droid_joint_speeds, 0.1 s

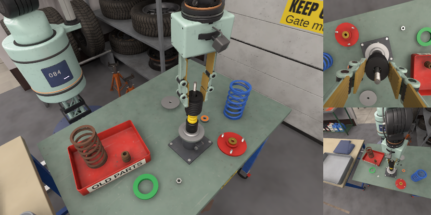R joints -16 45 88 0 48 -143, 861 237 269, -1 0 -100, -37 -93 0, 52. Torso joints 151. Camera 1141 -109 665, -56 43 -71, 66 75 -6

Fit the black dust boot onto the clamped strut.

[0.00, 0.16, 0.06, 0.00, -0.22, 0.00, 0.74, 0.000]
